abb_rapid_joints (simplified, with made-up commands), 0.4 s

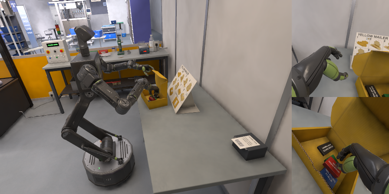R joints 44 29 -58 102 34 -61 27, 513 -40 848, 11 7 -99, 82 55 13, 11, tips 16 34 124, 24 60 125, 7 60 125, -10 40 67, -21 39 60. L joints 16 53 -21 116 27 -40 80, 541 236 962, 48 -59 -65, -87 -40 -28, 60, tips 15 -9 124, 24 -84 125, 6 -84 125, -10 -40 66, -22 -39 60. Torso joints 417. Base. Camera 286 -1303 1530, 11 88 -47, 98 -16 -8
T_ROB_R: MoveAbsJ [44.2,29.3,-57.7,102.3,33.8,-61.4,26.6], v10, fine, tool0;
T_ROB_R: g_MoveTo 11.0;
T_ROB_R: Set_thumb [16.1,34.0,124.0];
T_ROB_R: Set_index [23.6,60.2,125.5];
T_ROB_R: Set_middle [6.7,59.9,125.0];
T_ROB_R: Set_ring [-9.8,40.1,66.5];
T_ROB_R: Set_little [-20.9,39.2,59.6];
T_ROB_L: MoveAbsJ [15.7,52.8,-20.9,116.5,26.9,-39.9,80.4], v10, fine, tool0;
T_ROB_L: g_MoveTo 60.1;
T_ROB_L: Set_thumb [15.3,-9.0,124.4];
T_ROB_L: Set_index [23.6,-83.9,125.3];
T_ROB_L: Set_middle [6.1,-84.3,125.1];
T_ROB_L: Set_ring [-9.8,-40.3,65.9];
T_ROB_L: Set_little [-21.5,-39.1,59.6];
Set_torso [416.7];
Set_base [0.0,0.0,0.0];

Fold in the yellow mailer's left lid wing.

T_ROB_R: MoveAbsJ [43.3,29.2,-58.1,101.3,32.8,-60.2,26.5], v20, fine, tool0;
T_ROB_R: g_MoveTo 12.5;
T_ROB_R: Set_thumb [12.0,32.9,125.1];
T_ROB_R: Set_index [23.8,59.8,125.7];
T_ROB_R: Set_middle [6.3,59.2,124.6];
T_ROB_R: Set_ring [-9.9,40.6,66.3];
T_ROB_R: Set_little [-21.2,38.7,58.9];
T_ROB_L: MoveAbsJ [16.5,51.0,-19.8,115.5,26.1,-42.5,82.5], v30, fine, tool0;
T_ROB_L: g_MoveTo 60.0;
T_ROB_L: Set_thumb [15.2,-9.2,124.4];
T_ROB_L: Set_index [23.6,-84.1,125.3];
T_ROB_L: Set_ring [-10.3,-40.3,66.0];
T_ROB_L: Set_little [-21.3,-39.4,59.6];
Set_base [0.1,0.0,0.0];
